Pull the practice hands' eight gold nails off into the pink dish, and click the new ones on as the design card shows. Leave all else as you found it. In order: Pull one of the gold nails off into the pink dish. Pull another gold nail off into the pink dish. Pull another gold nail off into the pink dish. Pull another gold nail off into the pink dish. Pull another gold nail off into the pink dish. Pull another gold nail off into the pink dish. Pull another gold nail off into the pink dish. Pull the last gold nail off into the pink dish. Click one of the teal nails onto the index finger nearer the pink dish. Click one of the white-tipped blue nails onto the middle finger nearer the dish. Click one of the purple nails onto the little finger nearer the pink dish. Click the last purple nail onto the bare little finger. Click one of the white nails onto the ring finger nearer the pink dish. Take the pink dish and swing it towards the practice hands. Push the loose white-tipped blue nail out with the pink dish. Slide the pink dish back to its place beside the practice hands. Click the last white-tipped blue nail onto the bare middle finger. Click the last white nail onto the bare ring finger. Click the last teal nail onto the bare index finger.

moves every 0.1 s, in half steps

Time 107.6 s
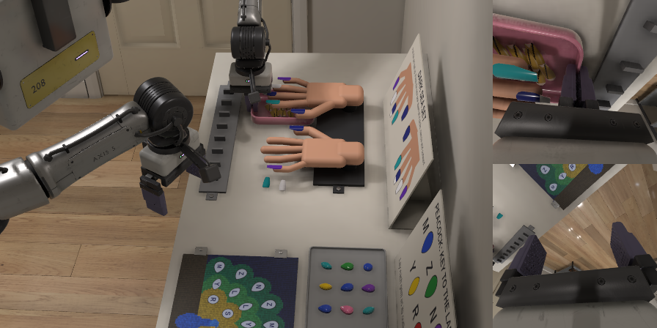C541 R455738507500600500441500419094e383704470 L486801640500600500401500511003e485719715

L494500438
L491500438
L493500439
L493500439
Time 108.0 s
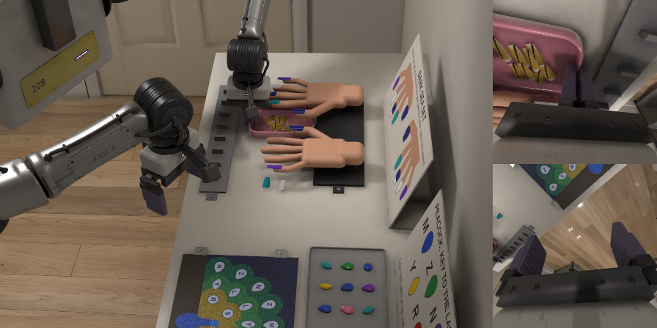C541 R455738507500600500441500419094e383704470 L484801628500600500401500511003e495721703

L494500438
L494500438
L494500438
L493500439
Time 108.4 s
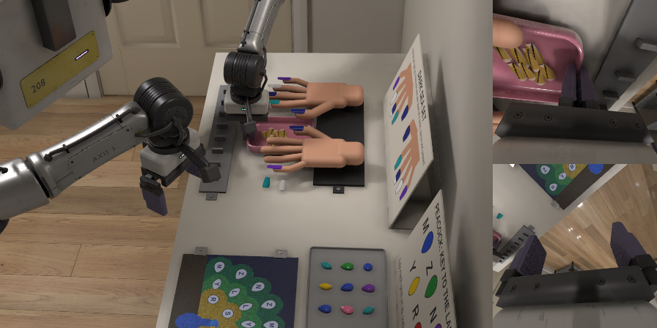C541 R455738507500600500441500419094e383704470 L483801615500600500401500511003e501724690

L491500438e525508432
L494500438e523506431
L494500438e521504432
L494500438
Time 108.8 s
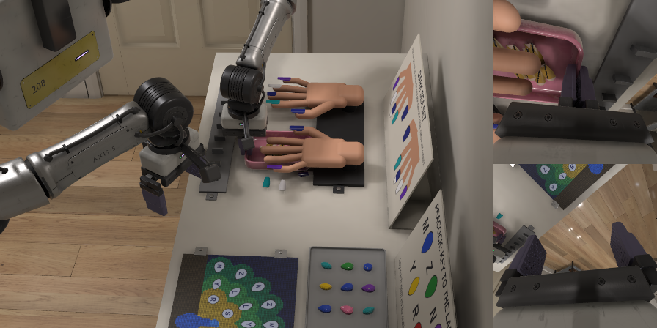C541 R455738507500600500441500419094e383704470 L482801602500600500401500511003e506725676

L493500439
L493500439
L492500441
L494500446
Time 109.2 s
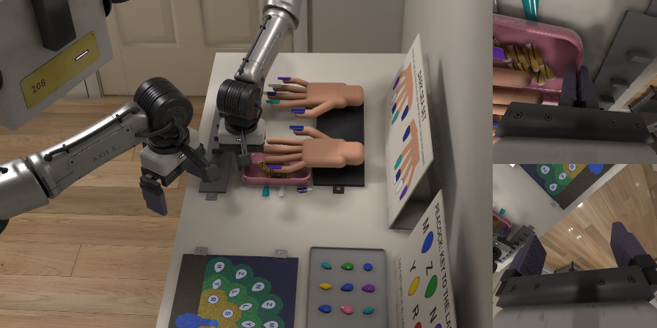C541 R455738507500600500441500419094e383704470 L480801589500600500401500511003e508727662

L494500455
L497500470
L498500481
L500500491
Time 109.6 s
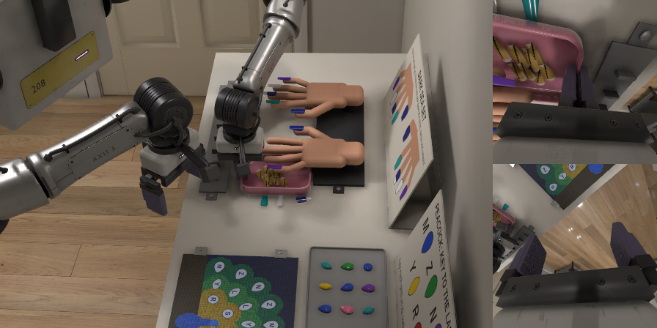C541 R455738507500600500441500419094e383704470 L480801583500600500401500511003e509728655

hold
hold
L500500509
L503500521
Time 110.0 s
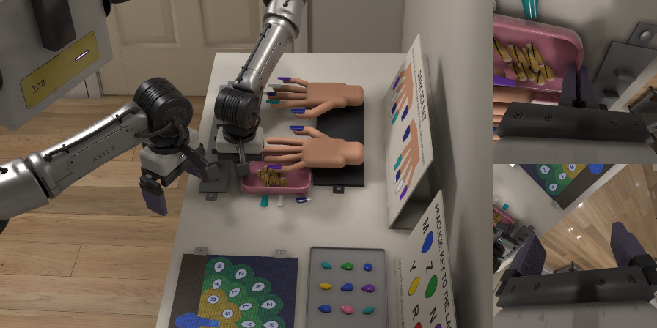C541 R455738507500600500441500419094e383704470 L480801584500600500401500511003e509728655

L505500542
L508500559e496488556
L508500577e493482576
L510500588
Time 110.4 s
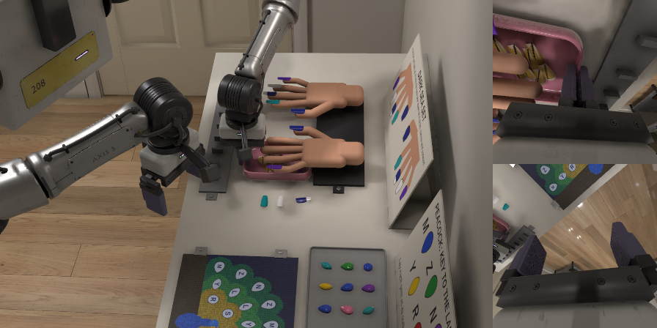C541 R455738507500600500441500419094e383704470 L481801597500600500401500511003e508726667

L511500595
L510500597
L510500597
L510500597
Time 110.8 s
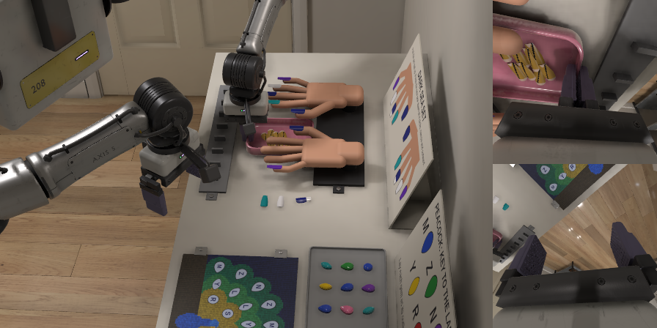C541 R455738507500600500441500419094e383704470 L483801618500600500401500511003e502724688

L511500595
L511500595
L511500595
L511500595
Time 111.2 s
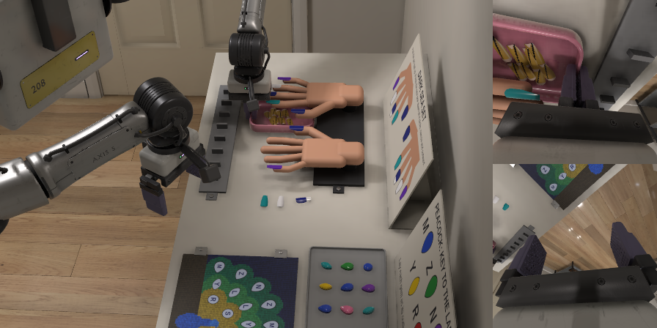C541 R455738507500600500441500419094e383704470 L485801637500600500401500511003e490720709

L510500597
L510500597
L511500595
L511500594500500500500
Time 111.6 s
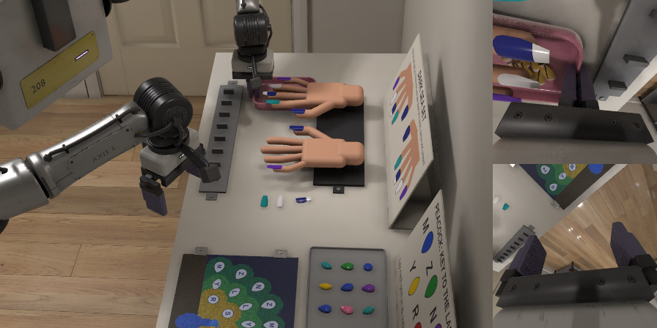C541 R455738507500600500441500419094e383704470 L487801657500600500401500511003e474716726

L511500589500506500500e419482555
L510500582500516500500e426484545
L509500570500530500500e440488534
L511500561500542500500
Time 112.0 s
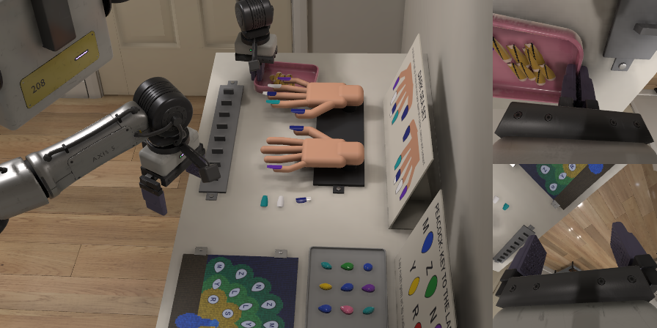C541 R455738507500600500441500419094e383704470 L489801674500600500404500527003e459712735

L515500549500556500500
L520500542500568500500
L527500537500576500500
L535500534500582500500e495498502
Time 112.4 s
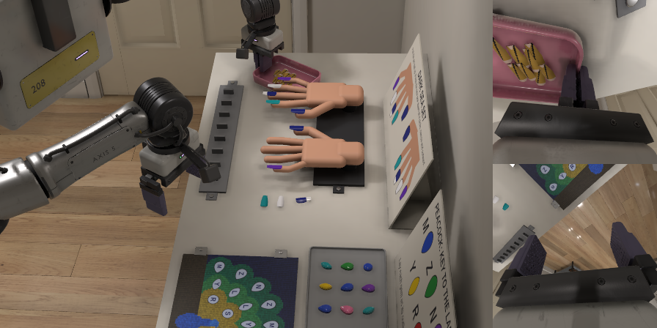C541 R455738507500600500441500419094e383704470 L494801682500600500428500569003e455709737

L544500529500586500500e504502497
L548500525500588500500e511500494
L550500517500588500500e520504490
L551500508500586500500
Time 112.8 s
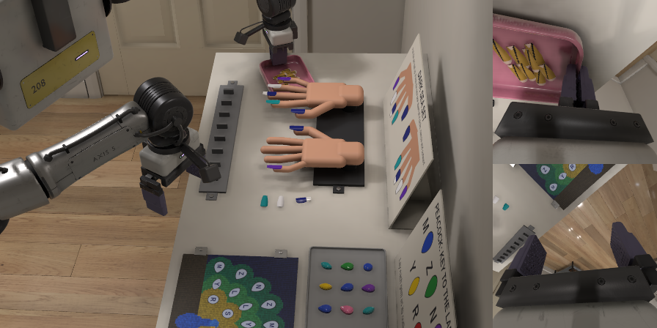C541 R455738507500600500441500419094e383704470 L504801687500600500483500599003e456709737

L551500500500580500500
L547500493500574500500
L538500489500564500500
L531500490500554500500
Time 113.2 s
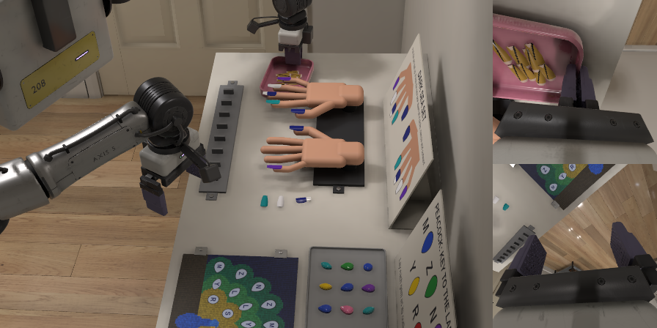C541 R455738507500600500441500419094e383704470 L513801686500600500532500595003e462711733

L521500492500538500500
L514500493500524500500
L506500496500512500500
hold
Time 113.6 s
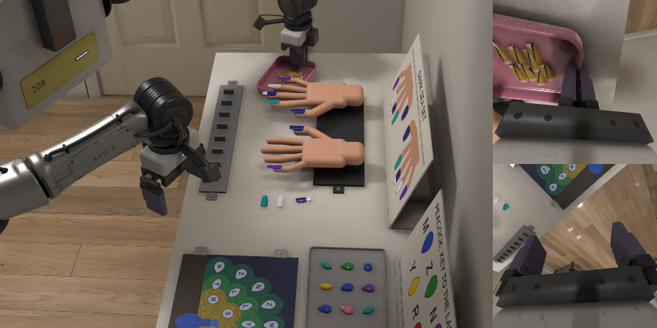C541 R455738507500600500441500419094e383704470 L516801685500600500547500588003e465711732

hold
L500500500500500500511
hold
hold
hold
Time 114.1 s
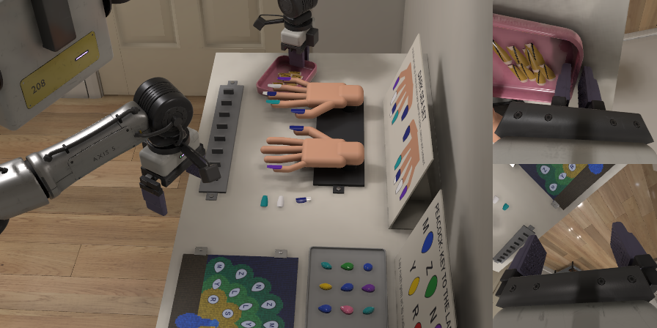C541 R455738507500600500441500419094e383704470 L516801685500600500547500588014e465711732

L500496500
L500480500
L500462500500500500509
L500450500
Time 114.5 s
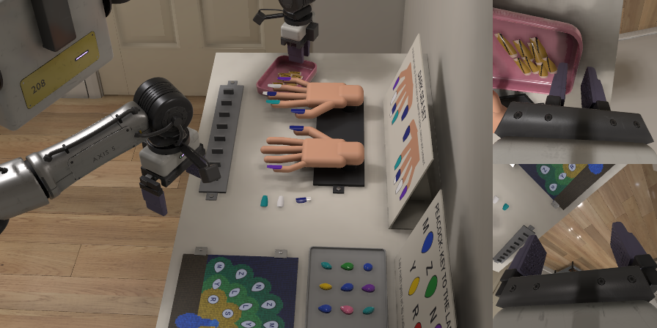C541 R455738507500600500441500419094e383704470 L516795685500600500547500588023e463710733

L499444493e482498511
L499440464e497506501
L498442433500498500500
L497464403500494500500
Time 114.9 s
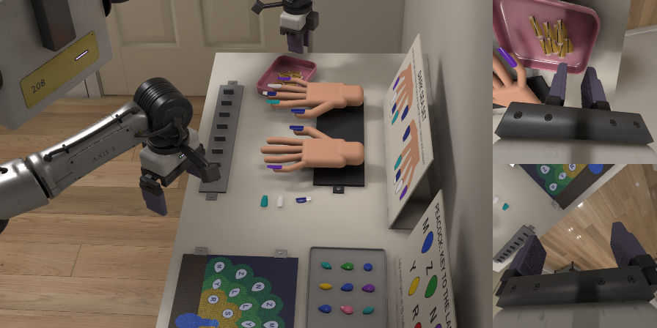C541 R455738507500600500441500419094e383704470 L515784675500600500546500589023e462711733

L495486387500492500500
L494500380500490500500
L496500381500488500500
L496500381499484502500
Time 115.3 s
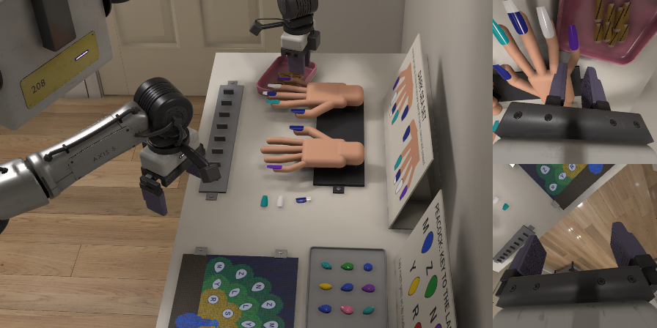C541 R455738507500600500441500419094e383704470 L514783651500600500539500592023e477714723

L496500381499482502500
L496500381500480500500
L496500381500478500500e571514410
L495500383500476500500e565512403
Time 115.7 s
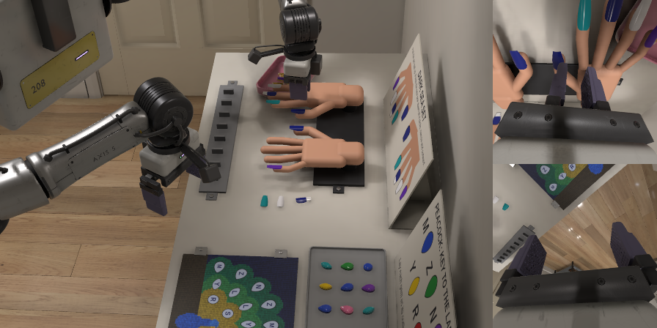C541 R455738507500600500441500419094e383704470 L514783626500600500524500597023e493718706

L495500383500474500500e559514397
L495502383500474500500e552512398
L496500381498476499500
L496498381498480499500
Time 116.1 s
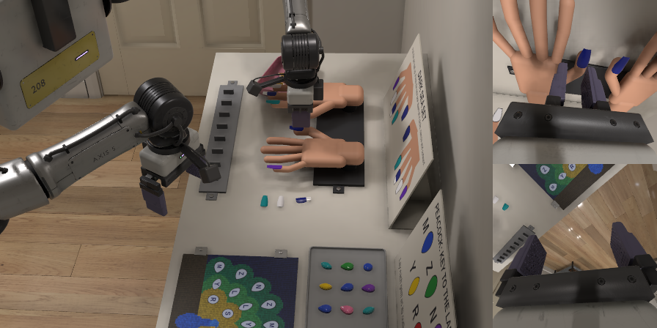C541 R455738507500600500441500419094e383704470 L513783602500600500507500600023e504721684

L495500383500482500500
L494500380500486500500
L494502380500488500500
L495514387498490499500
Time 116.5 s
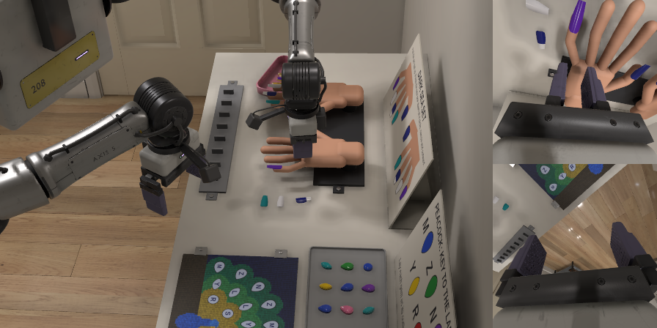C541 R455738507500600500441500419094e383704470 L512783577499600501496499600023e509724660

L495530396498492499500
L497556430e494526427
L498578466
L502572492
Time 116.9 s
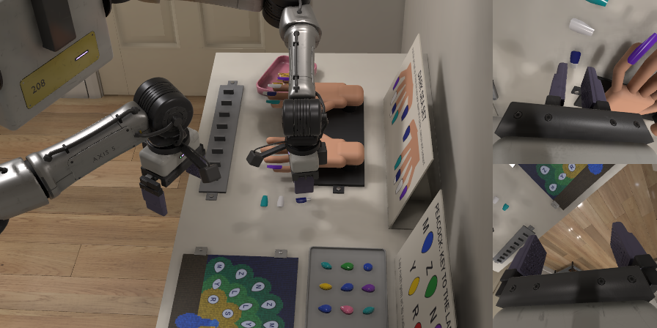C541 R455738507500600500441500419094e383704470 L511796564500600500494500600023e508730644

L500552500
L502524501
L501510503
hold
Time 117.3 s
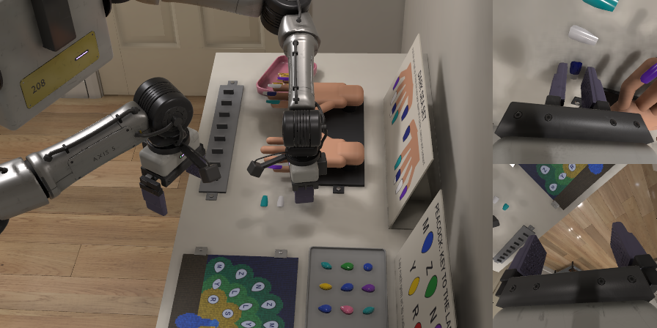C541 R455738507500600500441500419094e383704470 L511800564500600500494500600023e507733643

hold
L500510500500498500500
L501518498500496500500
L500520500
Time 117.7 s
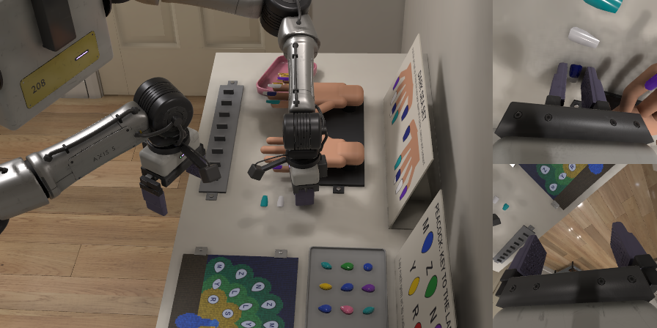C541 R455738507500600500441500419094e383704470 L511803564500600500492500600023e507734643

L500516500500500500477
hold
hold
hold
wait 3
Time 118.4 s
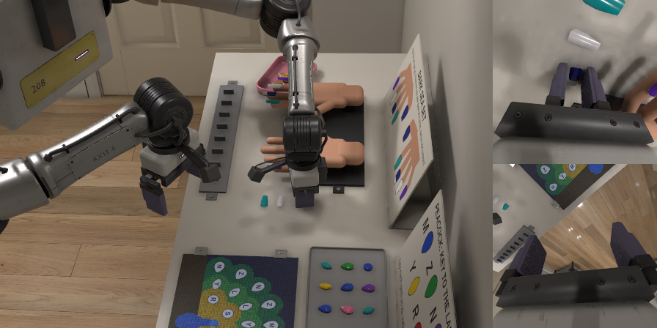C541 R455738507500600500441500419094e383704470 L511804564500600500492500600023e507735643

hold
hold
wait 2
L500496500
L500486500500498500500
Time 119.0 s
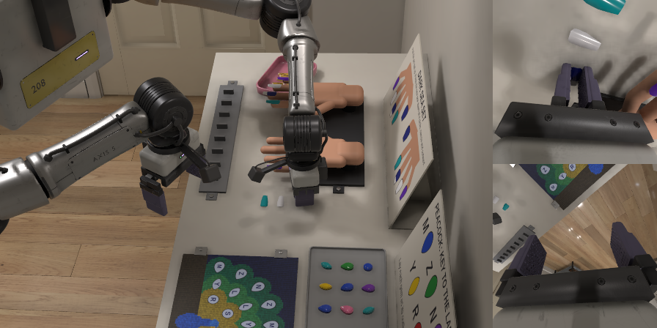C541 R455738507500600500441500419094e383704470 L511804564500600500492500600015e507735643

L500462500500494500500
L500440500500486500500
L498428504500460500500
L495428506502432501500e507466512
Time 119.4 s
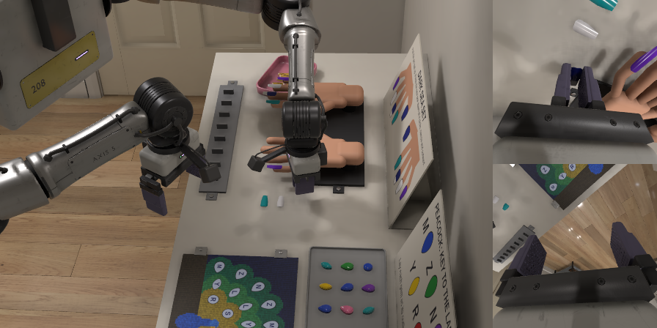C541 R455738507500600500441500419094e383704470 L511793564500600500479500598015e508731645

L491444514502418501500e507470514
L487460518500416500500
L485476524500416500500
L482486525500416500500
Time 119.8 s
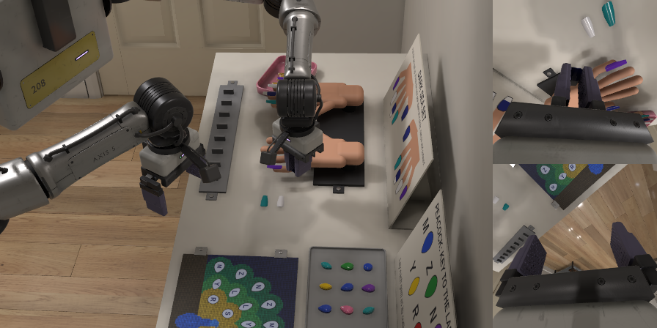C541 R455738507500600500441500419094e383704470 L509784568500600500428500569015e509727649

L482492525500414500500
L484496525500414500500
L485500524499416502500
L485500524499416502500e499502522
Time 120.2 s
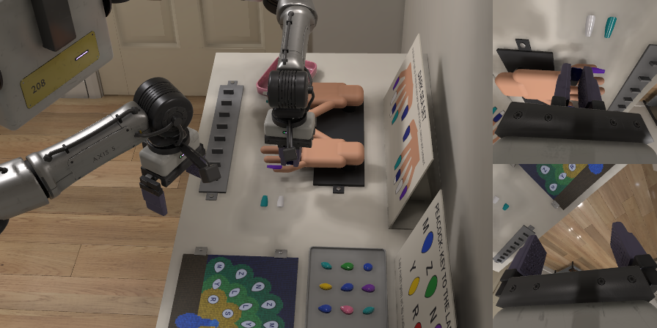C541 R455738507500600500441500419094e383704470 L505783573500600500401500515015e509728655

L483500523502416501500
L485500524502414501500
L483502523500414500500
L482500525500416500500
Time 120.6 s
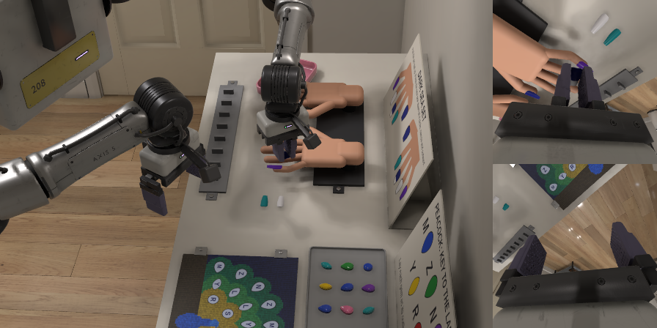C541 R455738507500600500441500419094e383704470 L502783577500600500407500462015e508730659

L481500526500416500500
L479500530500414500500e496502527
L473502538500414500500
L470502546500418500500
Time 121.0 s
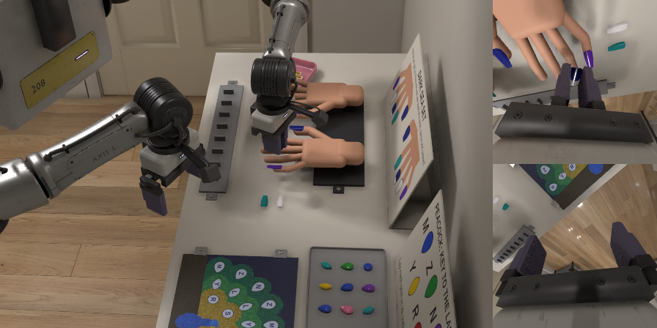C541 R455738507500600500441500419094e383704470 L497783584500600500452500412015e507731665

L466514550500432500500
L467524547499448502500
L477530531499470502500
L491528514
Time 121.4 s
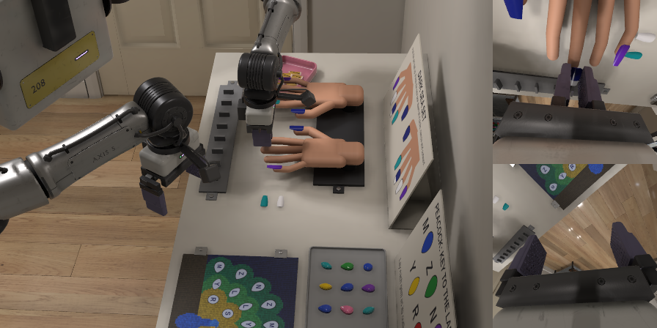C541 R455738507500600500441500419094e383704470 L491787593500600499489499401015e505734674

L499518502
hold
hold
L500508500
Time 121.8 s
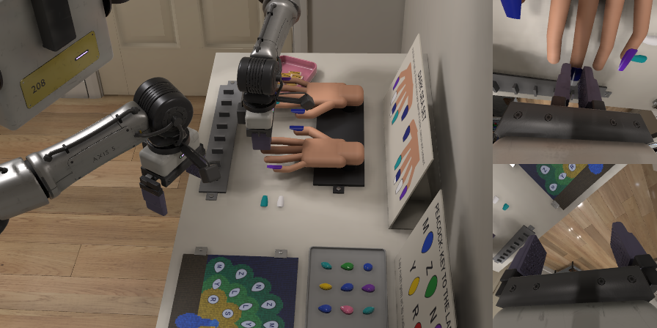C541 R455738507500600500441500419094e383704470 L491789594500600499489499401015e505735674

L500514500501502498500
L500516500
L499514502
L497516501
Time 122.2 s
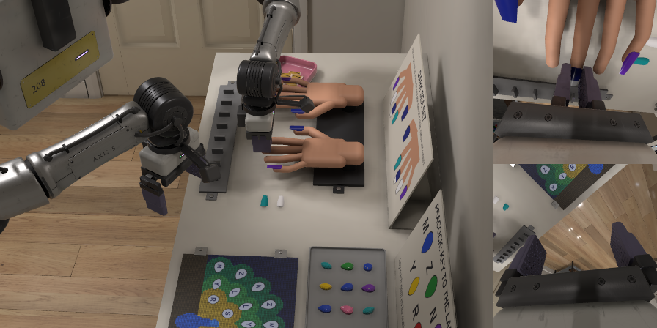C541 R455738507500600500441500419094e383704470 L491791593501600500489500401015e505736674

L497520501
hold
L497516501
L497508501
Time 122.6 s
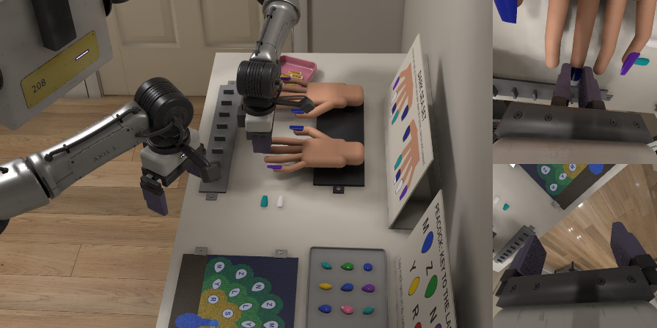C541 R455738507500600500441500419094e383704470 L491791593501600500488500401015e504736674

L500500500
L500498500
hold
hold
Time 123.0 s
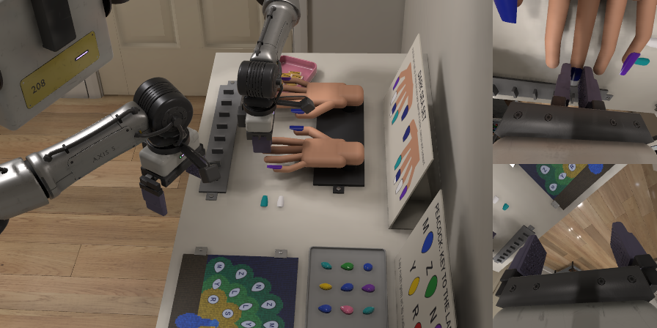C541 R455738507500600500441500419094e383704470 L491791593500600500489500401015e505736674

L500498500500500500510
L500498500500500500507
hold
hold
L501488498
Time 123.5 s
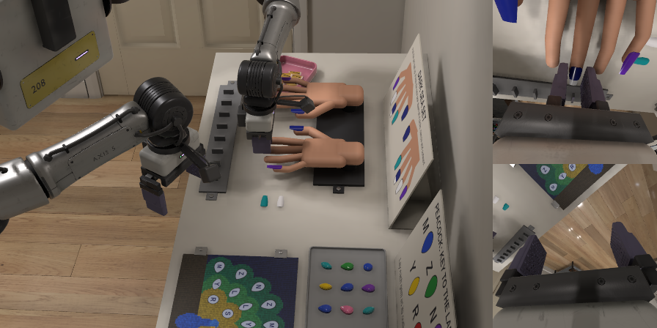C541 R455738507500600500441500419094e383704470 L491791593500600500489500401022e505736674

L503470495
L507462475500514500500e511478476
L515466443500542500500
L519478427500564500500
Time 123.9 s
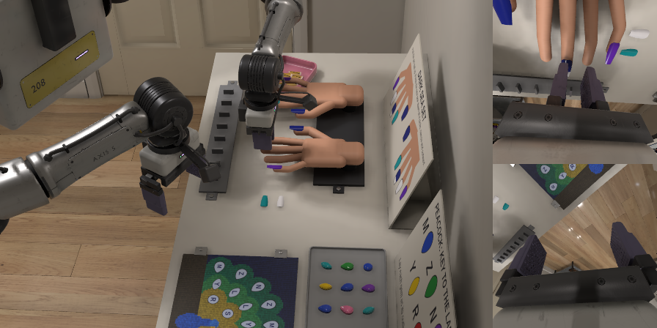C541 R455738507500600500441500419094e383704470 L493784588500600500476500403022e506732668

L517490431500576500500
L515498445500578500500
L512500455500580500500
L513502458500580500500e504488458
